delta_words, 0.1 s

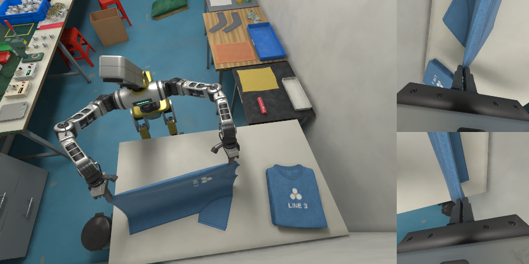R -475 927 152, 12 91 -40, 25 -42 -87, 4. L 129 928 324, 12 91 -40, -25 41 88, 4. Base. Camera 1981, -4 88 48, 100 4 0

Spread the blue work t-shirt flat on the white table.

R right 0 tipaway 0 close 4 L right 0 tipaway 0 open 2 B500500500
